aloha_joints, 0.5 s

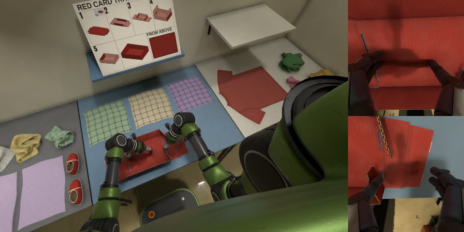R joints -1 -9 100 33 -96 84, 393 -173 55, 1 -11 -99, 16 -98 11, 99, tips 0 -59 145, 12 58 146, -12 57 146. L joints -19 1 82 40 -79 93, 427 28 18, 1 0 -100, -17 -98 -1, 100, tips 0 59 145, 12 -59 146, -12 -59 146. Torso joints 750. Base. Camera 89 -28 940, 46 -21 -86, -41 -91 0
[-0.333, 0.017, 1.439, 0.697, -1.378, 1.617, 0.80, 0.000, 0.059, 0.145, 0.012, -0.059, 0.146, -0.012, -0.059, 0.146, -0.009, -0.156, 1.744, 0.583, -1.671, 1.460, 0.78, 0.000, -0.059, 0.145, 0.012, 0.058, 0.146, -0.012, 0.057, 0.146, 0.750, 0.000, 0.000, 0.000]

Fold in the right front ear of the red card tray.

[-0.325, 0.022, 1.399, 0.710, -1.359, 1.589, 0.79, 0.000, 0.059, 0.146, 0.012, -0.058, 0.147, -0.012, -0.058, 0.147, -0.122, -0.222, 1.795, 0.587, -1.504, 1.679, 0.79, 0.000, -0.060, 0.146, 0.012, 0.058, 0.146, -0.012, 0.058, 0.146, 0.749, 0.000, 0.000, 0.000]
